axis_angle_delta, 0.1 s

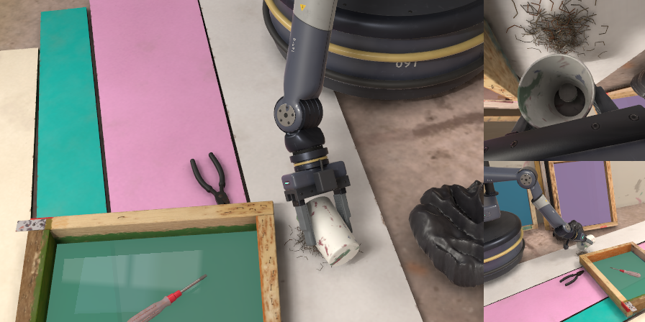R 188 654 84, -20 74 -65, -87 -43 -22, 67. Camera 269 1363 1116, 6 -65 -76, -100 0 -7

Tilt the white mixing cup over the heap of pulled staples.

position: 0.0 0.0 -1.3; rotation: 0.92 0.39 -0.01 6.6; gripper: 6.1
